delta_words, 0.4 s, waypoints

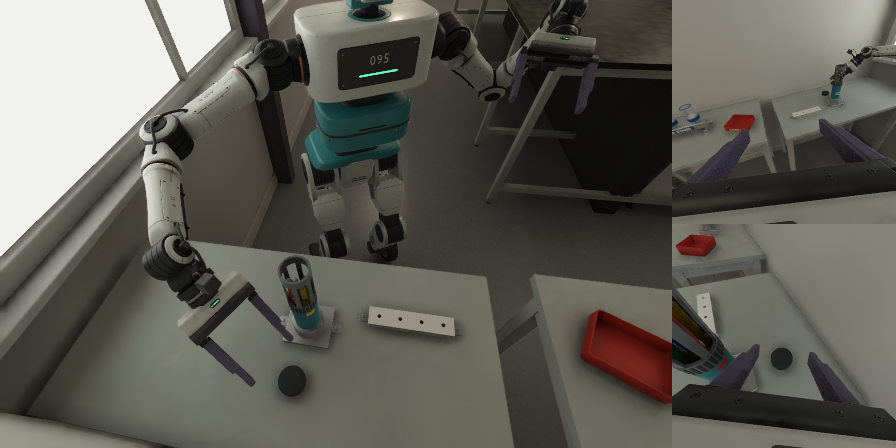R -153 604 166, 56 71 -43, -64 5 -77, 89. L 467 374 651, -35 42 -84, -93 -2 38, 128. Base. Camera 1487, -3 78 63, 100 4 0

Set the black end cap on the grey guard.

R right 9 down 62 near 7 tipnear 4 ccw 6 tipright 1 L right 0 B500500500
